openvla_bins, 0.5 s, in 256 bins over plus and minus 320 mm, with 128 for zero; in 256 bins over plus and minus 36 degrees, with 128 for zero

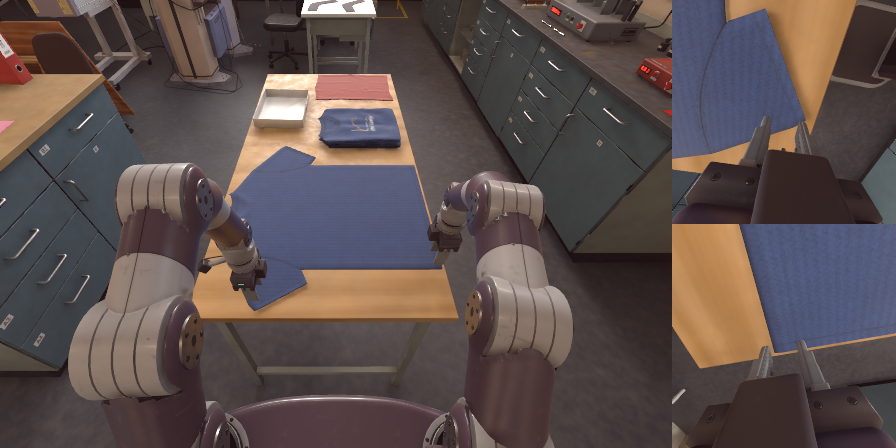R 292 87 892, 0 67 74, 1 -74 67, 36. L -214 171 813, 0 66 75, -1 75 -66, 36. Base. Head 0 48. Camera 1571, 0 -67 -74

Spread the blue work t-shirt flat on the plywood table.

128 130 131 128 128 128 99 128 130 131 129 129 129 98 128 128 128 128 128
